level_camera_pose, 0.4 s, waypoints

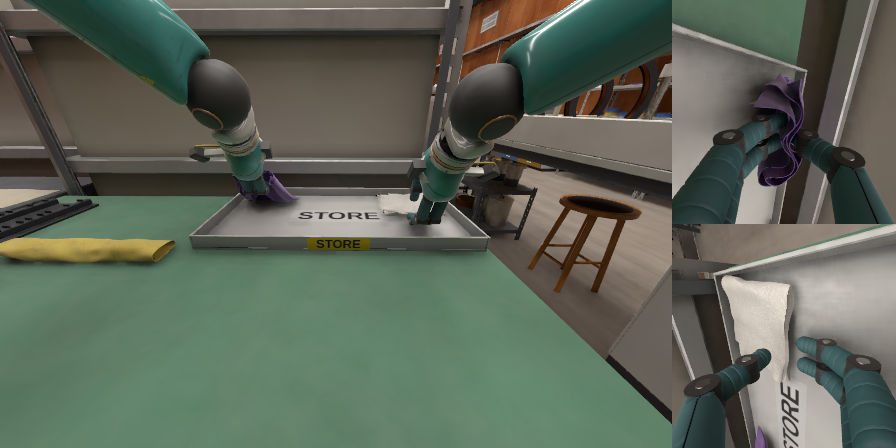R 157 171 438, 0 75 67, 1 67 -75, 25, tips 0 -21 145, 12 20 147, -12 20 146. L -161 139 495, -10 64 76, -9 -77 64, 0, tips 0 10 147, 12 -5 148, -12 -6 147. Base. Head 0 26. Camera 210, 0 44 90, 100 0 0
R539543359500575567501567425025t500500500i500500500m500500500 L460535374490564576491423564000t500500500i500500500m500500500 B500500500 E500500

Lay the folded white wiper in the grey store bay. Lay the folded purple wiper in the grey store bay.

R539533355500575567501567425025t500499500 L460534374490564576491423564000t500486494i500512495m500509496
